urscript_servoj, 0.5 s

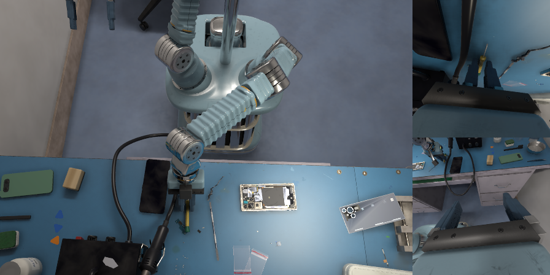R joints 46 -51 -15 105 28 83 110, 168 -404 203, 82 2 -57, 7 -100 7, 94. L joints -36 53 14 48 -50 74 52, 636 -123 22, 53 1 -85, -4 100 0, 18. Torso joints 245. Camera 754 -78 930, -34 0 -94, -3 100 1
servoj([0.8038, -0.8828, -0.2650, 1.8263, 0.4853, 1.4441, 1.9234]) # right
rq_move(0) # right
servoj([-0.6268, 0.9227, 0.2500, 0.8452, -0.8690, 1.2873, 0.9099]) # left
rq_move(206) # left
set_torso([0.245])

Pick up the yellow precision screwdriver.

servoj([-0.6277, 0.9181, 0.2466, 0.8576, -0.8736, 1.2767, 0.9175]) # left
rq_move(255) # left
